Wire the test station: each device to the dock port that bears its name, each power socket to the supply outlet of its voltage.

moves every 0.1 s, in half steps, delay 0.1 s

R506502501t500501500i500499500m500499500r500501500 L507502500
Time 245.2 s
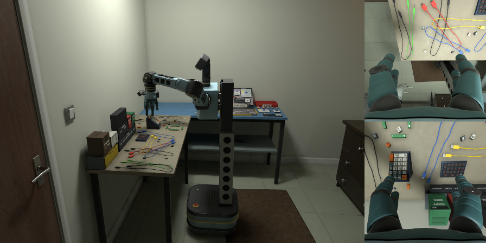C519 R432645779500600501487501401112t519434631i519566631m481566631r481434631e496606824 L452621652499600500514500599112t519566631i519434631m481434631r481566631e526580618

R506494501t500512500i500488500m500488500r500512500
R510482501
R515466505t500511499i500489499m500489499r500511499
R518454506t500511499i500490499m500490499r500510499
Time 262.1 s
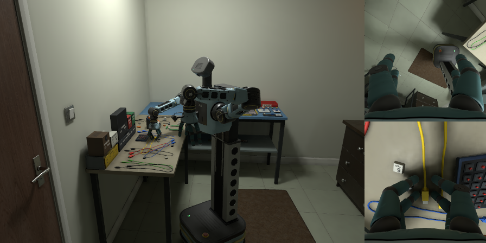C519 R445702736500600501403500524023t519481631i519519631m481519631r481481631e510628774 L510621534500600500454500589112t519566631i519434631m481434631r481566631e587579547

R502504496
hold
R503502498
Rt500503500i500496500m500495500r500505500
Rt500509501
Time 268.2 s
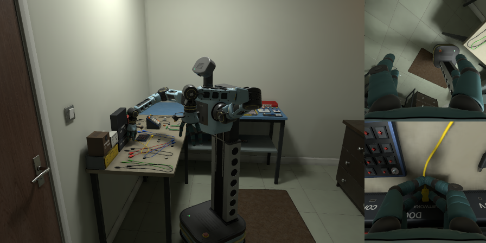C519 R401697719487599502486500401000t518495627i519505628m481512631r481488630e468616759 L511621533500600500454500589112t519566631i519434631m481434631r481566631e587579547

hold
R497506499500500500500 L494504501
R497504499501500502500
hold
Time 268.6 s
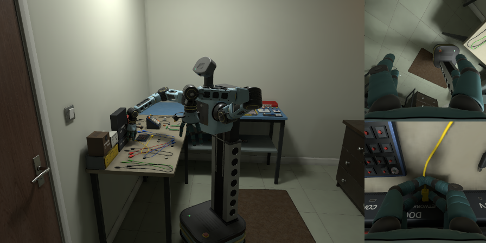C519 R401697718488599502486500401000t519495627i519505628m481512630r481488631e468616758 L511621533500600500454500589112t519566631i519434631m481434631r481566631e586578547

R496504500m500456462
hold
hold
R498504501498500501500i500465469m500456463
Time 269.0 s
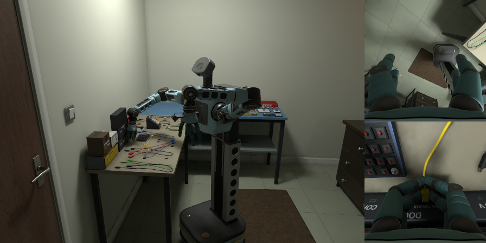C519 R401697718487599502486501401000t519495627i519505628m481512630r481488631e468616759 L510621534500600500454500589112t519566631i519434631m481434631r481566631e587579547

R503504501t500517490i500473480m500464475r500536475
Rt500502499i500493496m500485492r500515492
Rt500490503i500510503m500503500r500497500
Rt500488504i500513504m500505501r500495501
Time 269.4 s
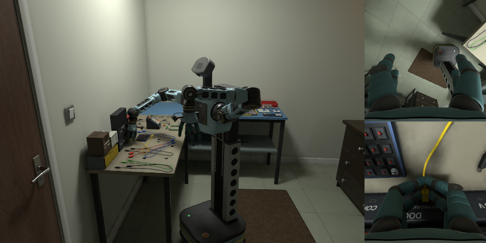C519 R401697718487599502486500401000t518494628i519505628m481512630r481488631e469616760 L510621534500600500454500589112t519566631i519434631m481434631r481566631e587579547

Rt500488504i500513504m500505501r500495501
Rt500494502i500506502m500504501
R508496498t500494500i500507500m500506500r500494500
R515480498499502503500t500484499i500517500m500517500r500484500
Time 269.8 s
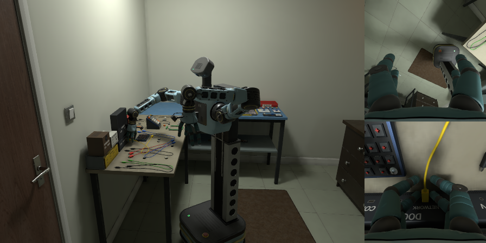C519 R400698719487599502486500401018t518482632i519517631m481517631r481483631e469616760 L509622534500600500454500589112t519566631i519434631m481434631r481566631e587579547

R519466500500506500500t500474500i500527500m500527500r500473500
R525464510499520498500t500469500i500532500m500532500r500468500
R530474519498538497500i500524499
R535486535497564495500t500489499
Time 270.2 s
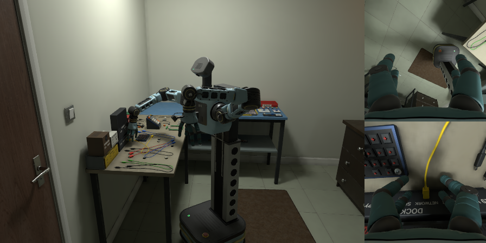C519 R403693719487599502482499402069t518456632i519541632m481542632r481459632e472616762 L509621534500600500454500589112t519566631i519434631m481434631r481566631e587579547

R540494546496584493500
R543498558495598491500
R544500564495606491500
R542502568493610493500
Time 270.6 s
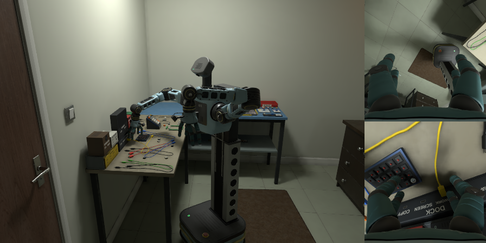C519 R409691726491600504441498419094t518445631i519555631m481554632r481446632e477617766 L509621534500600500454500589112t519566631i519434631m481434631r481566631e587579547

R540500569491610494500
R537502569491604496500e532508513
R535500565491594496500e532512513
R528500553493576497500
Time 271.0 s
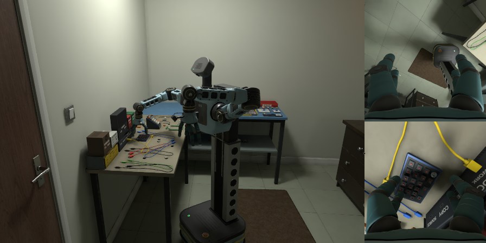C519 R414692737497600503407499464094t518445631i519555631m481555631r481445632e486618770 L509621534500600500454500589112t519566631i519434631m481434631r481566631e587579547

R522500540494558499500
R514500522497534499500
hold
R506500501
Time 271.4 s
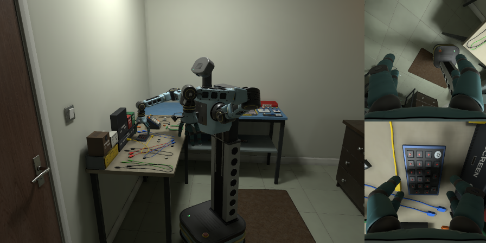C519 R418692746499600500400499508094t518445631i519555631m481555631r481445632e492619772 L510621534500600500454500589112t519566631i519434631m481434631r481566631e587579547

hold
hold
hold
R506514499
R508528498502500499500
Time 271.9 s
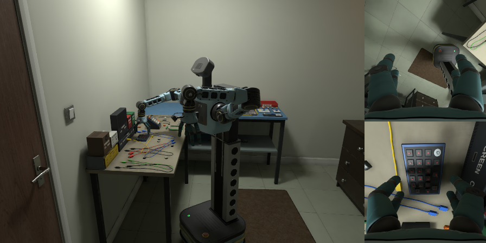C519 R419692747499600499401499511094t518445631i519555631m481555631r481445632e492619772 L509621534500600500454500589112t519566631i519434631m481434631r481566631e587579547

R508540498
R508544498
R506540499
R506530499
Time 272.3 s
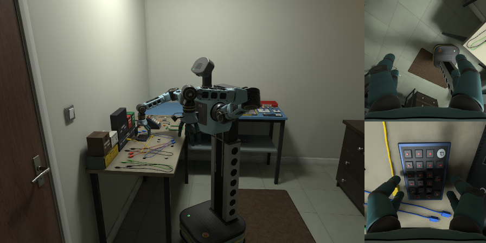C519 R419698746500600500401500511094t518445631i519555631m481555631r481445632e490619772 L509622534500600500454500589112t519566631i519434631m481434631r481566631e587579547

R503516498
hold
hold
hold
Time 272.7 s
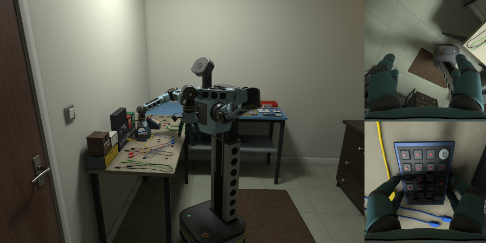C519 R419701746500600500401500512094t518445631i519555631m481555631r481445632e489619771 L509622534500600500454500589112t519566631i519434631m481434631r481566631e587579547

R506500499t500499500i500502500m500502500r500498500
R511500498
R515500498t500498500i500502500m500503500r500497500
R517500497t500498500
R518500496t500498500i500502500m500502500r500498500
R520500497
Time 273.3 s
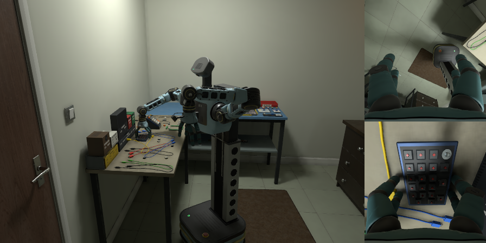C519 R421701746500600500401500512098t518443631i519557631m481558631r481443631e490619772 L509622534500600500454500589112t519566631i519434631m481434631r481566631e587579547

R520500497t500498500i500502501m500501500r500498500
R521500496i500500501
R521498496t500498500i500499501m500499501r500498500
R521500496m500498501
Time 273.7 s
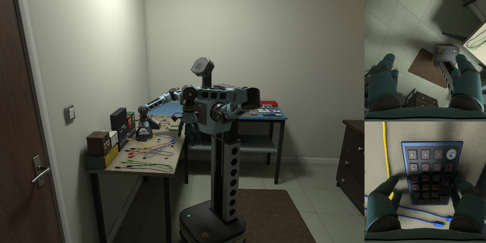C519 R423702746500600500401500511107t518440631i519563630m481563630r481441631e492619772 L509622534500600500454500589112t519566631i519434631m481434631r481566631e587579547

R521500496t500498500i500498501m500498501r500498500
R521500496i500497502m500497501
R521500496i500495502
R521500496m500495502
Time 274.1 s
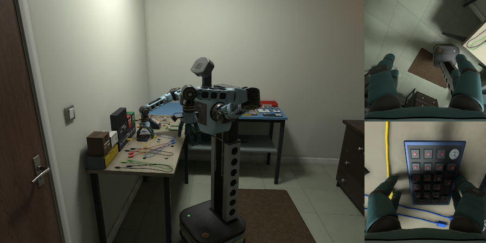C519 R425702746499600500401499512112t518438631i519566630m481565630r481439631e494619773 L509622534500600500454500589112t519566631i519434631m481434631r481566631e587579547

R521500496i500493502m500494502
R521500496i500492503e493508497
R523500495i500491503m500493502
R521500496i500490503
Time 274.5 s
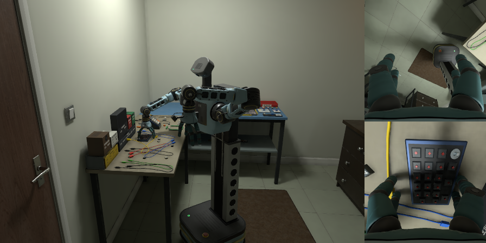C519 R427702745499600500401499512112t518438631i519566630m481565630r481438631e497619774 L509622534500600500454500589112t519566631i519434631m481434631r481566631e587579547

R521500496m500493503
R517500497i500490503m500493502
Ri500490503
Ri500490503
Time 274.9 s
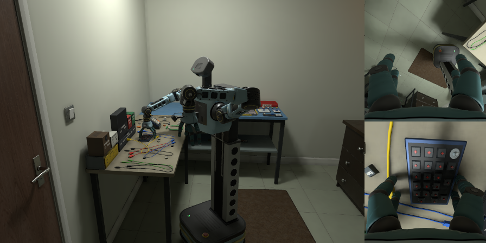C519 R430701745499600500401499512110t518438631i519564631m481563631r481438631e499620774 L509622534500600500454500589112t519566631i519434631m481434631r481566631e587579547

Ri500490502
hold
hold
Rm500498501
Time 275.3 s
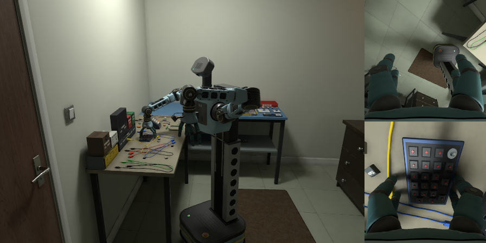C519 R430701745499600500401499512106t518438631i519560632m481559632r481438631e499620774 L509622534500600500454500589112t519566631i519434631m481434631r481566631e587579547

Ri500495501m500501500
Ri500496501m500504499
Ri500497501
Ri500498501
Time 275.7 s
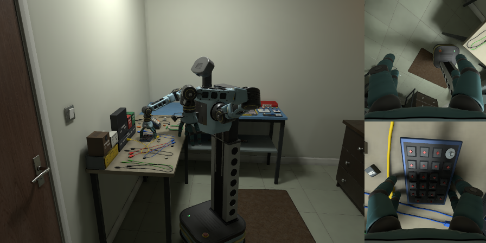C519 R430701745500600500401500512104t518438631i519558632m481559632r481438631e499620774 L509622534500600500454500589112t519566631i519434631m481434631r481566631e587579547

Ri500499501
Ri500500501
R503492498i500501500
R500472500i500502499
R497452495500496500500t500508500i500495499m500493500r500508500
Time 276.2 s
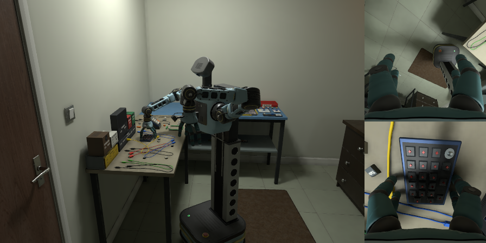C519 R430701745500600500401500512104t518438631i519558633m481561631r481438631e499620774 L509622534500600500454500589112t519566631i519434631m481434631r481566631e587579547

R495444480500484500500t500512500i500491499m500489500r500511500
R497450460500466500500t500511500i500491499m500489500r500511500
R497468434500444500500t500511499i500490499m500490499r500510499
R496484413500426500500t500511500i500490500m500490500r500510500
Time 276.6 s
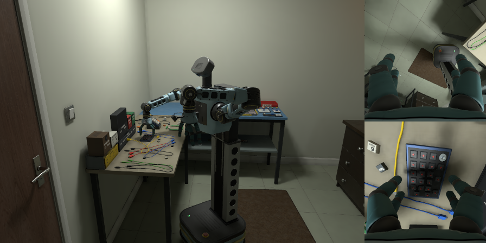C519 R429693742500600500400500503086t518449631i519551632m481552632r481448632e499620774 L510621534500600500454500589112t519566631i519434631m481434631r481566631e587579547

R494496403500416500500t500512500i500489500m500489500r500511500
R492500399500412500500t500512500i500488500m500488500r500512500
R492500399499410498500t500512500i500489500m500489500r500511500
R492500402499410498500t500512500i500488500m500489500r500511500
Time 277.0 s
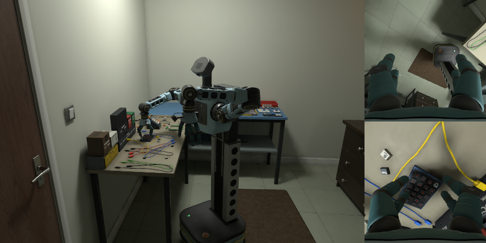C519 R427691727500600501409500458060t518463631i519539631m481540631r481460631e490618771 L509622534500600500454500589112t519566631i519434631m481434631r481566631e587579547

R490500403497410499500t500511500i500488500m500488500r500512500
R489500406497410499500t500505500i500493500m500488500r500512500
R487500407499410498500t500504500i500494500m500494500r500506500
R486500408500410500500i500497499m500498499r500502499
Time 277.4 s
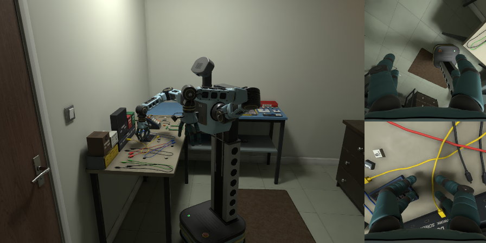C519 R425691710500600500444500417034t518476631i519526631m481527632r481473632e477617765 L509622534500600500454500589112t519566631i519434631m481434631r481566631e587579547

R483498407500410500500t500509498i500487497m500489497r500511497e421490433 Le477484505
R480498407498410501500t500501500i500498500m500498500r500502500e426488428
R479498408500410500500t500498500e429488422
R477500409500410500500t500496501e434492419
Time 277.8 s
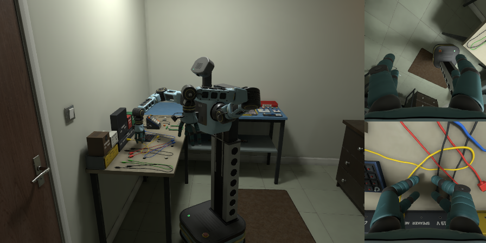C519 R422691694501600501495501400020t518482630i519518630m481519630r481481630e464615755 L509622534500600500454500589112t519566631i519434631m481434631r481566631e587579547

R476500411500412500500e440498417
R477502416499418498500e450496418
R480502430500432500500
R486502447498450501500
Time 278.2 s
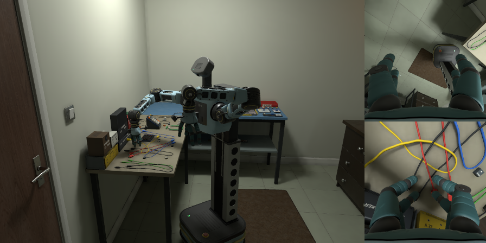C519 R417691679501600501546501411028t518478631i519522631m481522631r481478631e454613742 L509622534500600500454500589112t519566631i519434631m481434631r481566631e587579547

R494502471498472501500
hold
hold
R504500500
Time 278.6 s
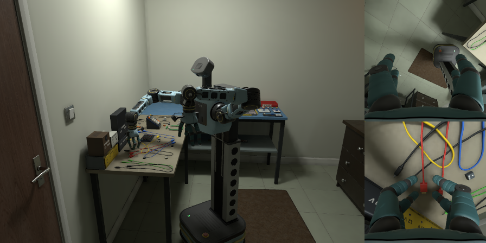C519 R415691672501600501564500423028t518478631i519522631m481522631r481478631e451613736 L509622534500600500454500589112t519566631i519434631m481434631r481566631e587579547

hold
hold
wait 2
R504500502
hold
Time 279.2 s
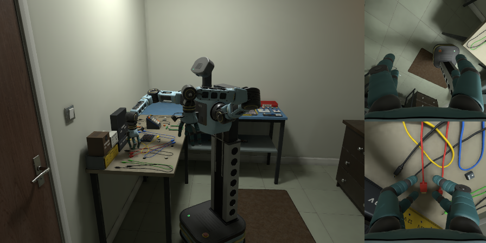C519 R415691672501600501564500424028t518478631i519522631m481522631r481478631e451613736 L509622534500600500454500589112t519566631i519434631m481434631r481566631e587579547

hold
hold
R504514502t500501500i500499500m500499500r500501500
R502530503501502502500t500504499i500494499m500494499r500506499
R500546504t500501500i500499500m500499500r500501500
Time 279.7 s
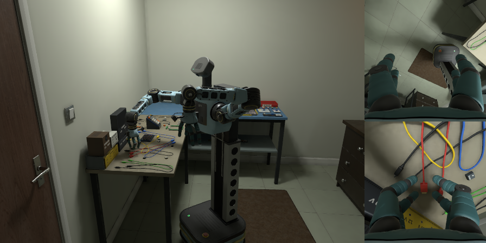C519 R415692672501600501564500424027t518478631i519522631m481522631r481478631e451613736 L509622534500600500454500589112t519566631i519434631m481434631r481566631e587579547

R500550504499504503500
R504544502498502501500
R506532501
hold
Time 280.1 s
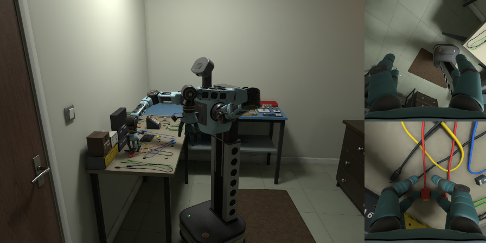C519 R414700673501600501563500422024t518479631i519520631m481520631r481480631e451616735 L509622534500600500454500589112t519566631i519434631m481434631r481566631e587579547

hold
hold
Rt500506500i500495500m500495500r500505500
Rt500510500
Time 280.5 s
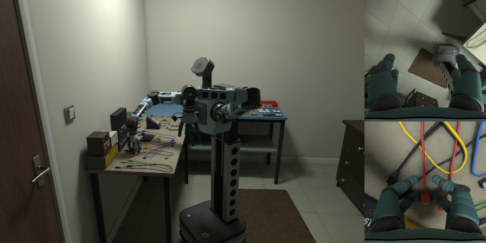C519 R414702673500600500563500423025t518479631i519520631m481520631r481480631e451617735 L510621534500600500454500589112t519566631i519434631m481434631r481566631e587579547

Rt500505500i500495500m500495500r500505500
Rt500505500i500495500m500495500r500505500
Ri500495500m500499500r500501500
Rt500504499i500496499m500494498r500506498
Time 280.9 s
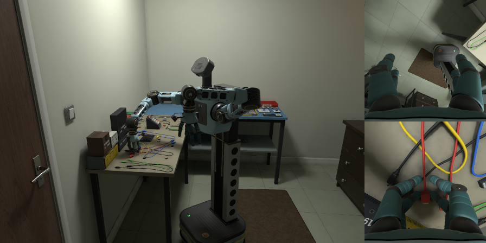C519 R414702673500600500563500423012t518487631i519515631m481517632r481483632e451617735 L509621534500600500454500589112t519566631i519434631m481434631r481566631e587579547

Rt500508497i500490496m500487495r500513495
Rt500511495i500485493m500481492r500519492
hold
hold
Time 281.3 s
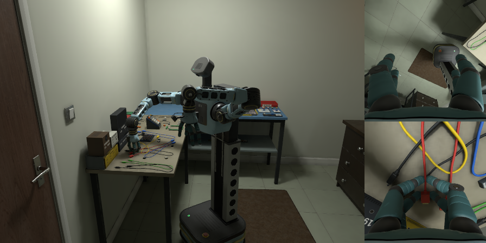C519 R414702673500600500563500423000t518492630i519509630m481516631r481485631e451617735 L509622534500600500454500589112t519566631i519434631m481434631r481566631e587579547

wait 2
R503486501
R503466505500502500500r500518493
R502436515501506502500
R503414528501512502500t500511495i500484492m500477490r500523490
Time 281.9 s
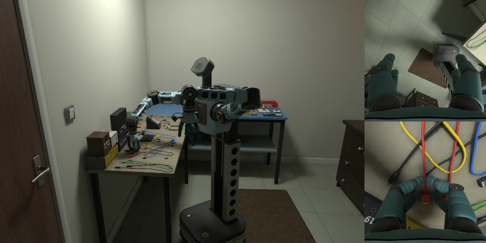C519 R414700674501600500563500422000t518492630i519509629m481516631r481485631e451616736 L509622534500600500454500589112t519566631i519434631m481434631r481566631e587579547

R501404551499520503500t500520487i500470479m500463477r500536477
R501408574498530501500t500528479i500460465m500453462r500546462
R499426597498538504500t500528480
R497448614498544504500m500453461r500546462
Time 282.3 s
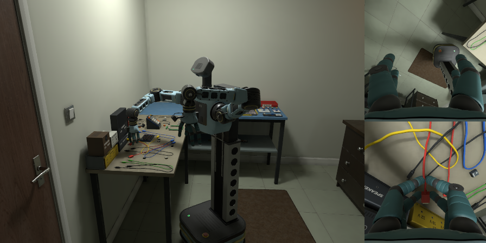C519 R414685681499600500555500416000t519494629i519507629m481515631r481486631e456613745 L509622534500600500454500589112t519566631i519434631m481434631r481566631e587579547

R495470622499548506500
R496486627500550504500
R496500627500550504500
R495512625500548504500
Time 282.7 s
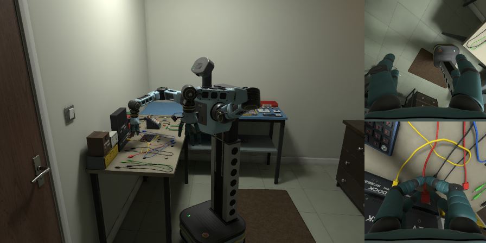C519 R413678698496600499534500406000t519494628i519507628m481515631r481486631e468614759 L509621534500600500454500589112t519566631i519434631m481434631r481566631e587579547

R494534621500546504500
R494552612500544504500
R495570595501538506500
R498580574502530503500
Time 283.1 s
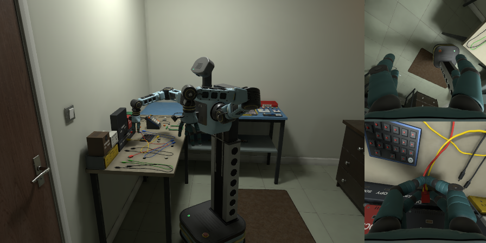C519 R411682722493600500503500400000t519496628i519506628m481515631r481486631e479616766 L510621534500600500454500589112t519566631i519434631m481434631r481566631e587579547

R501572551502520503500
R503556531501512502500
R502532515
hold
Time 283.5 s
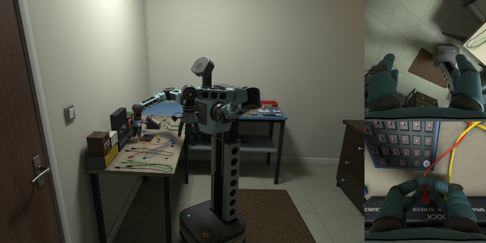C519 R410695733492600501488500401000t519496628i519506628m481515631r481486631e481617768 L509622534500600500454500589112t519566631i519434631m481434631r481566631e587579547

hold
hold
hold
hold
hold
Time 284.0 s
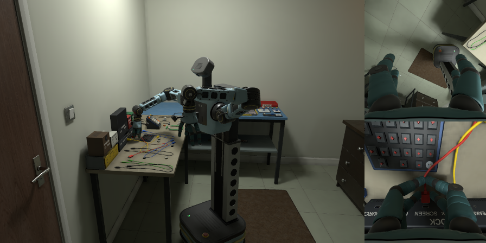C519 R410697734491600501487500401000t519496628i519506628m481515631r481486631e481617768 L509622534500600500454500589112t519566631i519434631m481434631r481566631e587579547

hold
hold
R503500498500500504500
R502502499501500509500
R499504498500500512500
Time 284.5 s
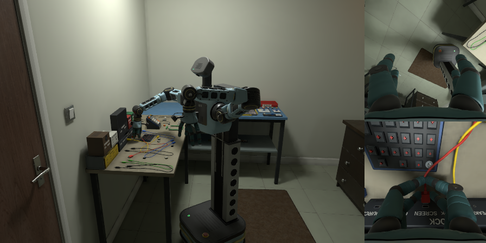C519 R409697734490599502487500401000t519496628i519506628m481515631r481486631e481617768 L509622534500600500454500589112t519566631i519434631m481434631r481566631e587579547

R496502500
R493502500
R494500501
R496500500
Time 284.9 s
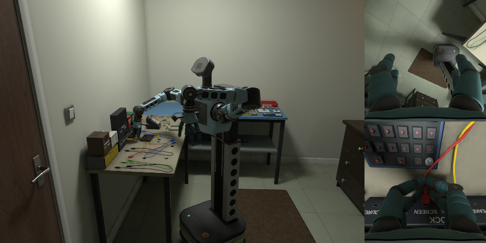C519 R408697734486599502487500401000t519496628i519506628m481515631r481486631e482617768 L510621534500600500454500589112t519566631i519434631m481434631r481566631e587579547

R496498500
R496500500501500502500
R493500500502500503500
R493502500501500506500
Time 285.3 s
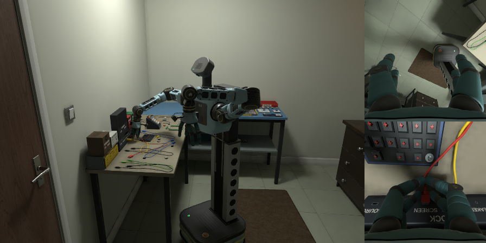C519 R406697734485599502487500401000t519496628i519506628m481515631r481486631e481617768 L509622534500600500454500589112t519566631i519434631m481434631r481566631e587579547

R491500501500500507500
R488502500501500509500
R487502501501500509500
R484502500
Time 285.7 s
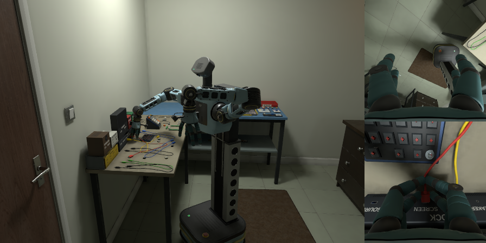C519 R405697734482598502487500401000t519496628i519506628m481515631r481486631e480617767 L510621534500600500454500589112t519566631i519434631m481434631r481566631e587579547

R482500502501500506500
R482500502
R479500501
R478502502
